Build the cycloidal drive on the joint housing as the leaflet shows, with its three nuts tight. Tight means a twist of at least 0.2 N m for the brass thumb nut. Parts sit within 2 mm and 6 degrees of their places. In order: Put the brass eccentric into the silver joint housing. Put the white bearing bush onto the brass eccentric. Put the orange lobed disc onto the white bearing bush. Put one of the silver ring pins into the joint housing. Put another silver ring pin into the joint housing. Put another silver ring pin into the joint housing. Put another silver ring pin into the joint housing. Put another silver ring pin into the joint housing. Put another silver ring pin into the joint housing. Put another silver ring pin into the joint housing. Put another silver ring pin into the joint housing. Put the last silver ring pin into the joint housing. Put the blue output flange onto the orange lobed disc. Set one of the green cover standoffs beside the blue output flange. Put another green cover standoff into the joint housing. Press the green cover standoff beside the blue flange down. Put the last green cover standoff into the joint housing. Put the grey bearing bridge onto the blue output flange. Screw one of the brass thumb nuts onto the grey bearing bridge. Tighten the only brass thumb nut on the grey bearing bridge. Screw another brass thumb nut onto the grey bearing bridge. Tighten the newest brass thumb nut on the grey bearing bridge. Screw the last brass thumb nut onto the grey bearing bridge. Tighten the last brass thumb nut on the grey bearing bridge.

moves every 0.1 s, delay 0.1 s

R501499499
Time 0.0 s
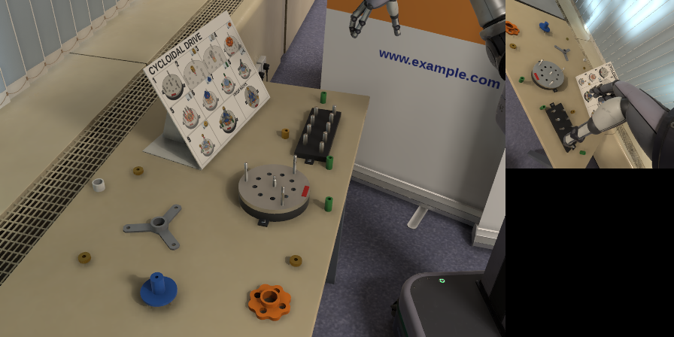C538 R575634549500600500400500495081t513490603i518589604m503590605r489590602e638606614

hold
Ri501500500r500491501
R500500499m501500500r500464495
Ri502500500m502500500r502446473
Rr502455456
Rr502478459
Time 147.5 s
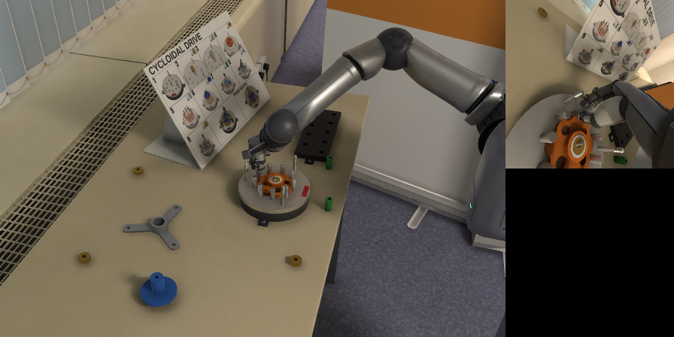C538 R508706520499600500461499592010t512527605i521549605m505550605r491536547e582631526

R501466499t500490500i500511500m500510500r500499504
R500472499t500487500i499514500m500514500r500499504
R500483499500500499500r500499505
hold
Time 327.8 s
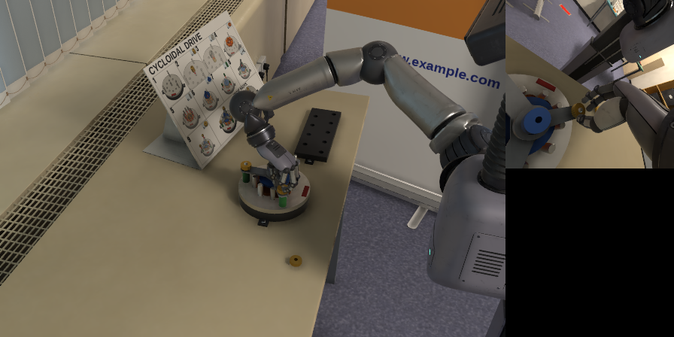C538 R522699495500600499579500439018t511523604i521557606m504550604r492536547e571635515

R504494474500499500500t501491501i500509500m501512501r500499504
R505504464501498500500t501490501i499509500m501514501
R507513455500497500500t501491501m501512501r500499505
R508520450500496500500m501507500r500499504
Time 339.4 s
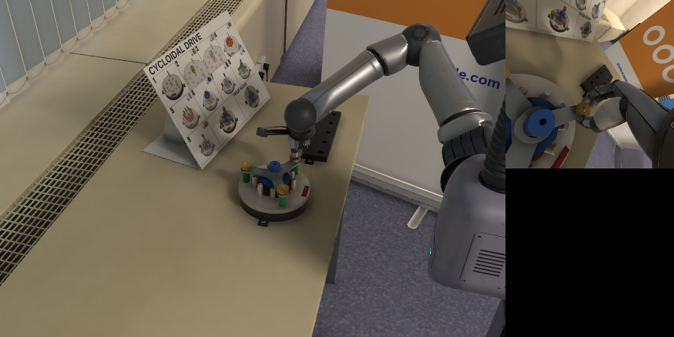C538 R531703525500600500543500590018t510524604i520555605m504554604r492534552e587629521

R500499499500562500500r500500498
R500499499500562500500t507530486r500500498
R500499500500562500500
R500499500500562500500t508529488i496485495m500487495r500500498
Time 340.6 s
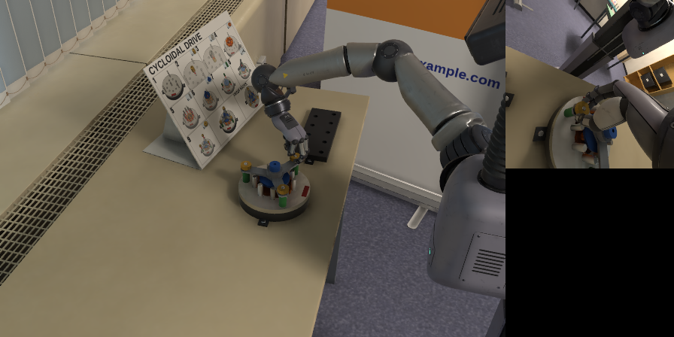C538 R530703525500600501540501408018t513523604i520555605m505553604r492536547e585638524

R503498500500562501500t505529488m499489496
R503498499500562500500i497484494m499489495
R503499499499562500500
R503499498499558501500t506527488
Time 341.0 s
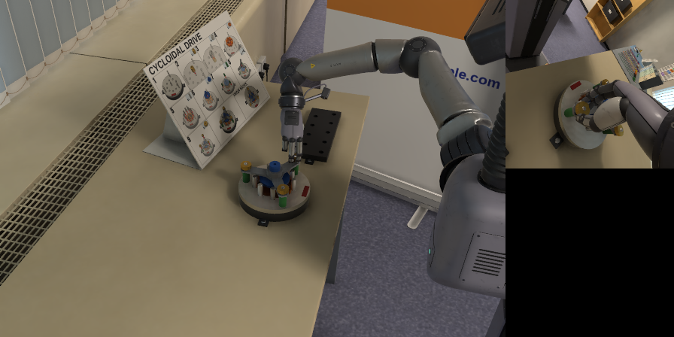C538 R530703525500600502475502403018t512524604i520556605m504553605r492536547e604640529

R502499497499541501500t506527489m501489495
hold
Rt505528488m501488495
hold
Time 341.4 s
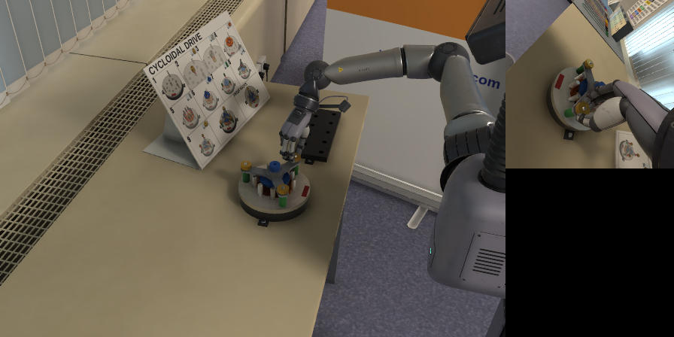C538 R530703525500600501435500424018t513524604i519556605m505553605r492536547e614644530

hold
R502498497500497500500t504521492i499487496m500491496
R502498497500491500500t501507498i500496499m500497499
R502499498500473500500t500499500i500501500m500501500
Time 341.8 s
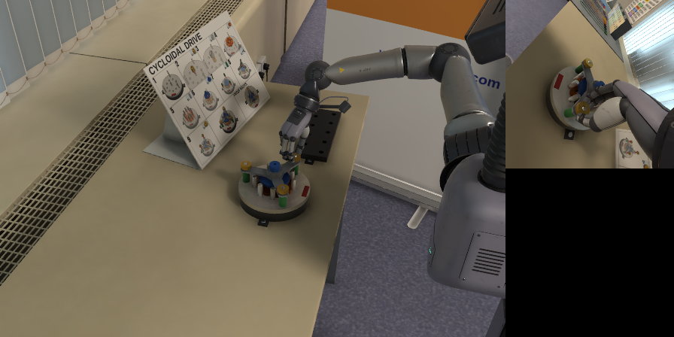C538 R530703525500600501436500423018t513524604i519556605m505553605r492536547e613643530

R502499498500453500500t500498500i499502500m500502500
R501499497500440500500t500497500i499503500m500503500
R501499497499435500500t501496500i499503500m500503500
R500499498499434500500t500494500i501506500m501506500r500499504
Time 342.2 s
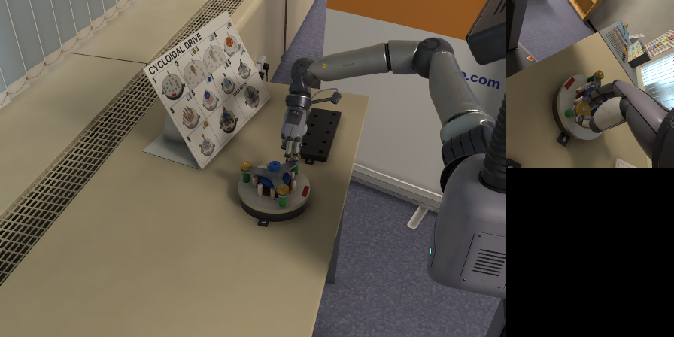C538 R531703525500600501487501401025t512521604i518559605m504557605r492536547e596639528

R500499498499434500500i501503500m501507499r500498505
R499499498500435500500m501504500r500498506
R500499498500435500500t500499500r500499504
R500499498500435500500r500500503
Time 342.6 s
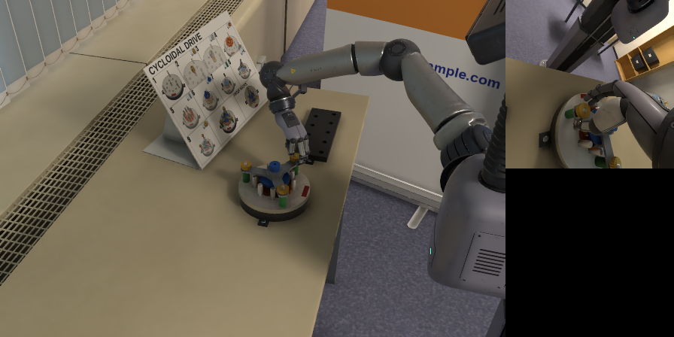C538 R531703525499600500563501422035t512516604i519563605m505563605r492534552e580638522

R500499499500435500500m500499500r500500502
R500499499500435500500
R500499499501435500500r500500501
R500499499501435500500
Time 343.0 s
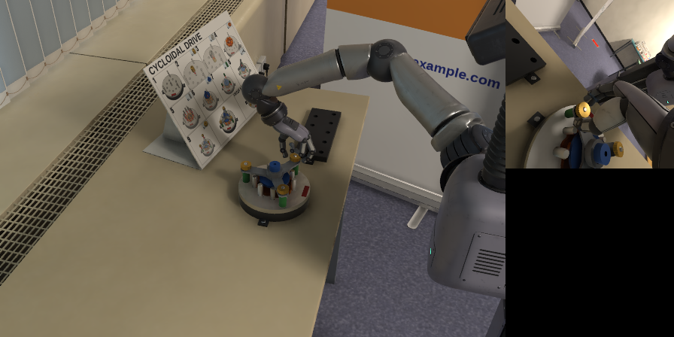C538 R531703525499600499600501502034t512516604i519563605m505563605r492534555e576635518

R501499499501435500500
R501499499500435500500
R501499499500435500500
R500499499500436500500
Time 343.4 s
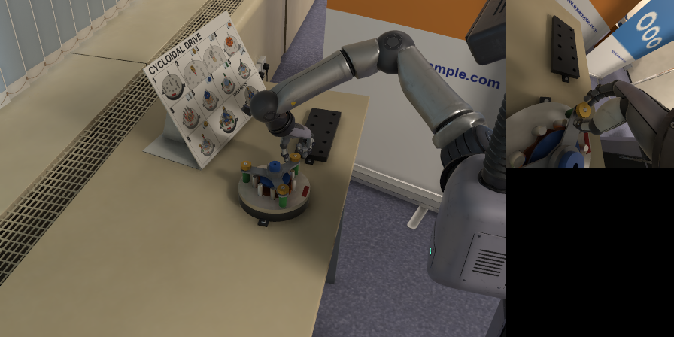C538 R531703525500600499574501567034t512516604i519563605m505563605r492534555e583630520

R500498498501436500500t500503500i501496500m500496500
R500499498501436500500t500511500i501489500m500490500
R500499498501438500500t501508499i500496499m500496499
R500499498500452500500t500501501i500498500m500498500
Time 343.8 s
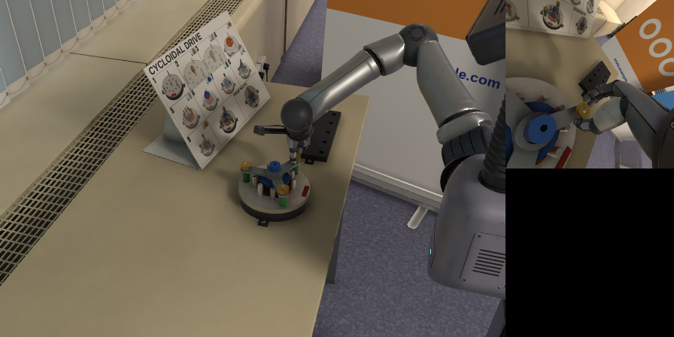C538 R531703525500600499503500600024t512521604i520557606m505557605r492534555e599631525

R500500498500473500500t500502499i499497499m500498499
R500500499500507500500t500514496i499490498m500491497r500500499
R500500499500536499500t502527490i498484496m499486495r500500497
R499500499500554499500t503528489i498484495m499486494
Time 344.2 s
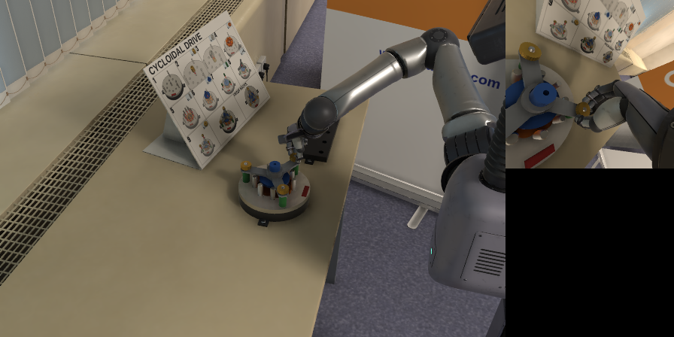C538 R531703525500600499489501599020t512522604i520555605m505555604r492534554e600631525

R499499498501560500500t503522493i498488497m499490497
R500499499501562500500t504524491i498487496m500489496r500500498
R500499499500562500500t506527489i497485495m500488495r500500498
R500500499500562500500t506530487i497484494m500487494r500500498
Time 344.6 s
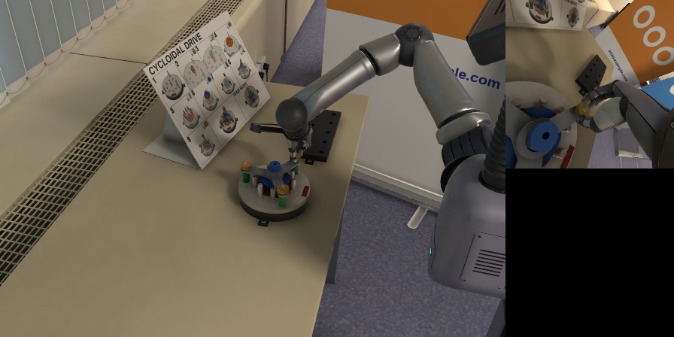C538 R531703525500600499552500585019t511523604i520554605m504554605r492534552e584629520

R500500499500561500500r500500498
R500500499500561500500t506530487r500500498
R500499499500561500500r500500498
R500499499500562500500
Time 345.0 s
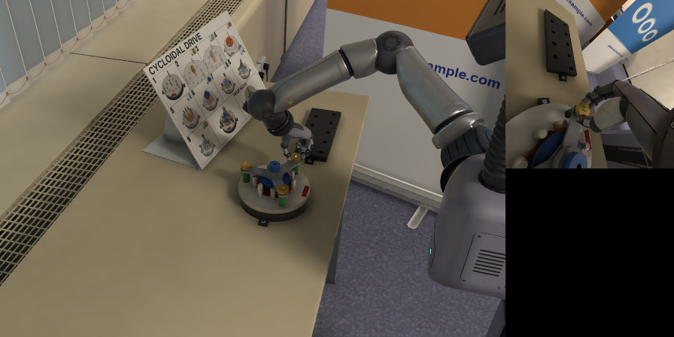C538 R531703525500600499597500526018t511523604i520555605m504554604r492534549e576633517

R500499499500561500500t506528488m501488495r500501498
R501499499500561500500t506527489i498484494m501489495
R501499500500561500500
R501499500500561500500t506526489i498485494r500501499
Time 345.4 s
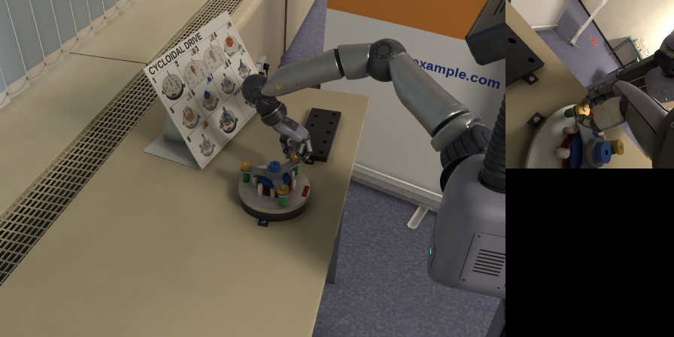C538 R531703525500600500588500452018t512523604i520555605m505554605r492535547e577637520

R501499500500561500500t506525490
R502499500500561500500i497486495m499490495
R502499500500561500500
R502499499500562500500t506526489i497485495m499489495
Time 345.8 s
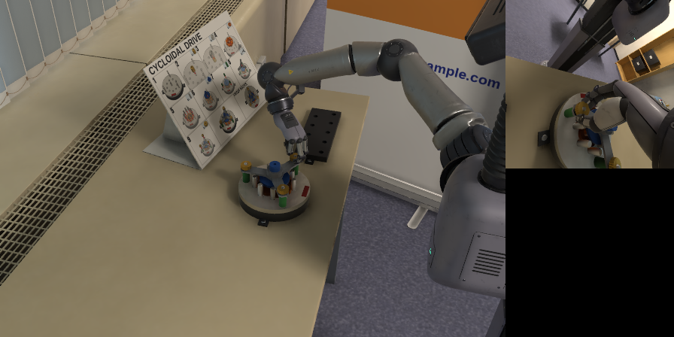C538 R530704525500600500531500405018t512523604i520555605m505554605r492536547e589638526

R502499499500562501500
R503499499500561501500t506528488i498483494m500488495e562515512
R502499498500557501500
R502499497500540501500t506527489
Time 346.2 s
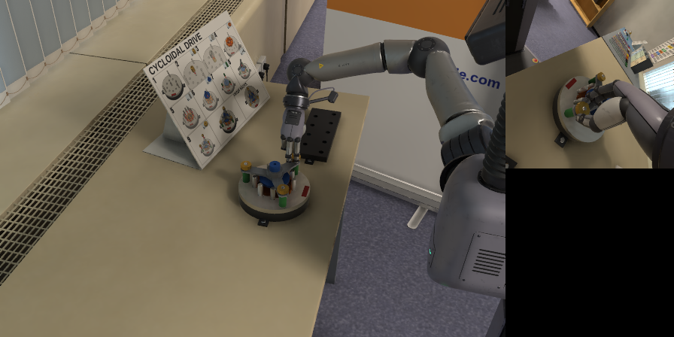C538 R530704525500600501456501410018t512524604i521555605m504554605r492536547e610642530

Rt507526489
R501499497t507525490
hold
Rt507524490i496484494m500489495
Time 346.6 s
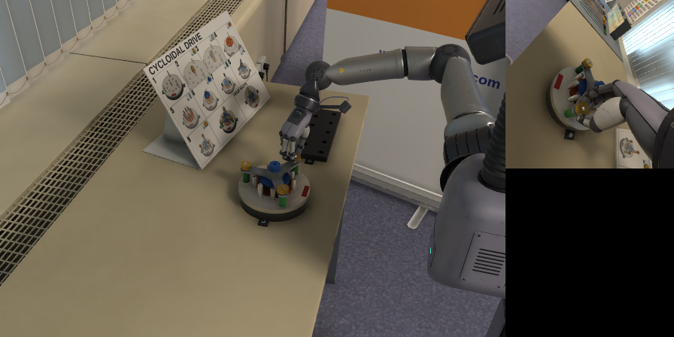C538 R530704525500600500434500425018t512524604i522555605m505554605r492536547e615645530

Rt505519494i497488496m500492497
R502499497501496500500t502507499i499496499m500497499
R502499497501490500500t500499500i501501500m500501500
R502499498501472500500t500498500i501502500m500502500
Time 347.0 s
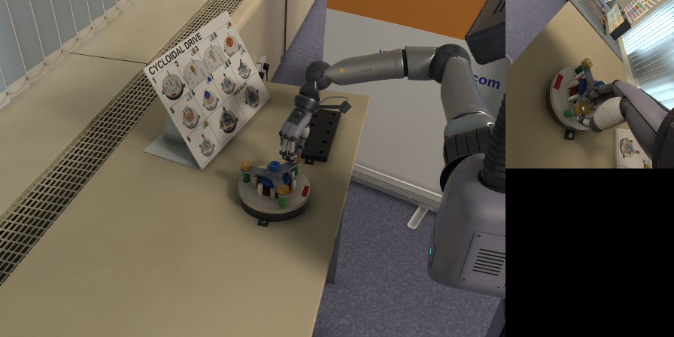C538 R530703525500600500436500424020t512522604i521555605m504554605r492536547e614644530

R502500498501453500500t500498500i501503500m500503500
R500500498500439500500t500496500i500504500m500503500
R499500497499435500500t500494500i499506500m501506499r500499504
R499499497499434500500i498504500m501506499r500498506
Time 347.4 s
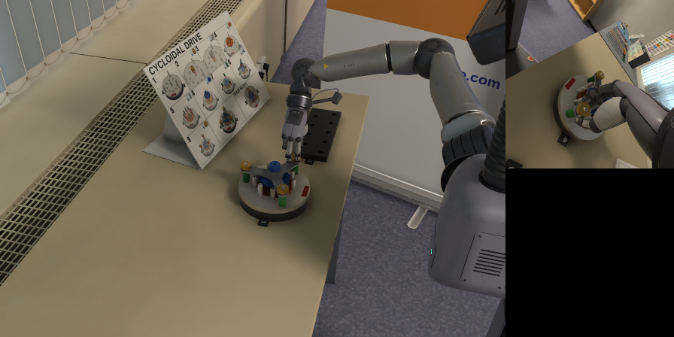C538 R531703525500600501487501401027t512520604i522559606m504559605r492536547e596639528

R500499498500434500500t501497500m501504500r500498507
R500499498500435500500
R500499498500435500500m500499501r500500503
R500499499500435500500m500499500
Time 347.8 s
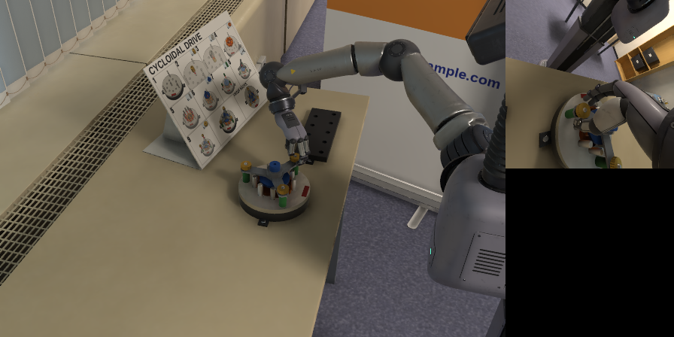C538 R531704525499600500563500422035t512516604i520562605m505564605r492533554e580638522

R500499499500435500500
R500499499500435500500r500500501
R500498499501435500500
R500498499501435500500
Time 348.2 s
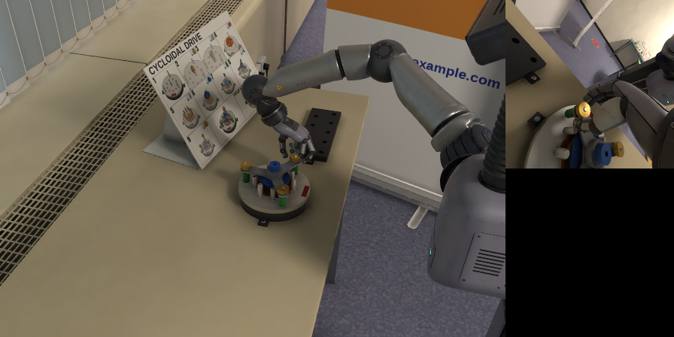C538 R531704525499600499600501492034t513516604i520562605m505563605r492534555e576635518

R501499499501435500500
R501499499500435500500
R501499499500435500500
R500499499500435499500
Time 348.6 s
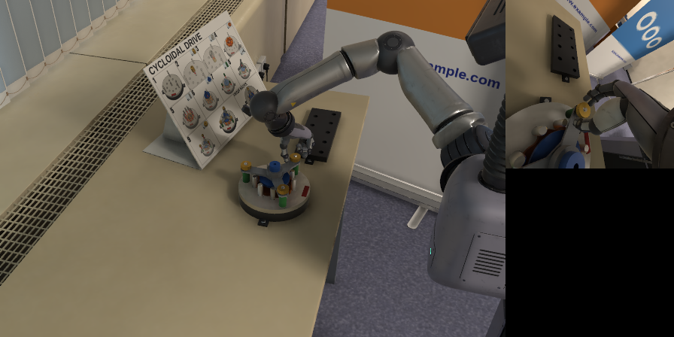C538 R531704525500600499574501567034t513516604i520562605m505563605r492534555e583630520

R500499498500436500500t500504500i500495500m500496500
R500499498500436500500t500511500i500494500m500490500
R501499498500438500500m500490500
R501499498501453500500t500503500i500494500m500495500
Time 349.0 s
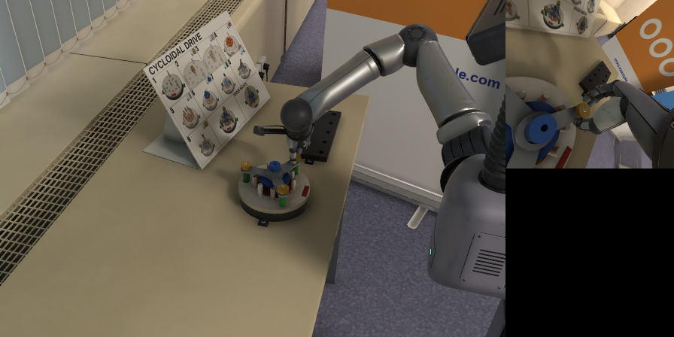C538 R531703525501600499494501600022t513522604i520557606m505556606r492534555e599631525

R500500499501474500500t500504499i499497499m500498499
R499500499500507500500t501516495i498491497m500492496r500500498
R499500499500536500500t502528489i498486495m499487494
R499500498500554500500t502522492i499489497m499490496r500500497
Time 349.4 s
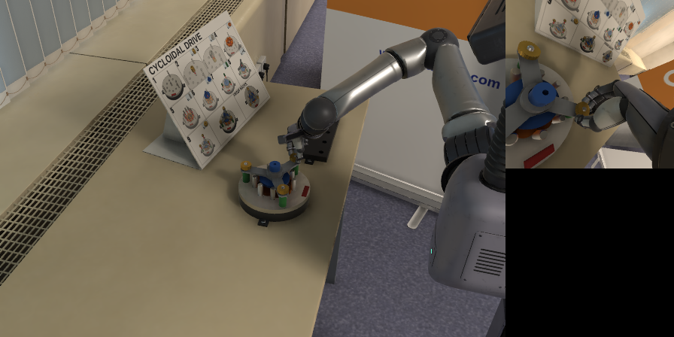C538 R531704525501600499481501598020t513523604i520556605m505554605r492534555e600631526

R499499499501560500500t502523492i499488497m499490496
R500499499501561500500t504525490i498487496m500488495r500500498
R500499499500562500500t504528488i497486495m500486494r500500498
R500499499500562500500t506531486i497485494m500485493r500500498
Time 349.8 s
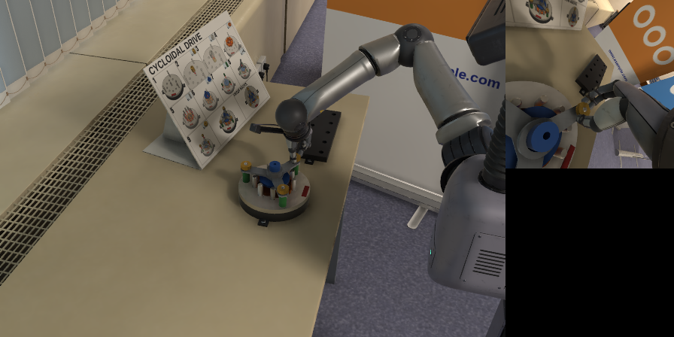C538 R531704525500600500552500586018t511523604i521554605m505554605r492534552e584629520

R500499499500562500500r500500498
R500499499500561500500r500500498
R500499499500561500500t506530487i497485495r500500498
R501499499500561500500t506529488i497486495m500486494r500501498
